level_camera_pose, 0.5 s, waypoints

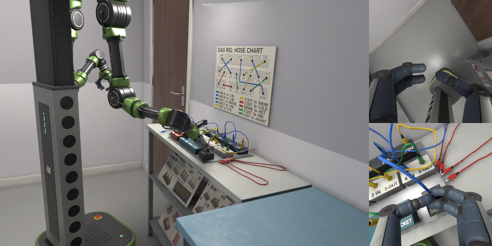R 123 427 1255, 67 72 16, 9 14 -99, 0, tips 0 -5 126, 12 9 131, -12 -1 126. L -541 277 1967, -16 94 30, 94 24 -23, 16, tips 0 17 130, 12 -16 131, -12 -16 130. Base. Camera 1334, 1 24 97, 100 -3 0
R531607564567572516509514401000t500500500i500500500m500500500 L365569742484594530594524477016t500500500i500500500m500500500 B500500500

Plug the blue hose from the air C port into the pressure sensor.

R529606563566573516509514401018t500486503i500508500m500517504 L365569741484594530594523477016i500501500m500501500 B500500499
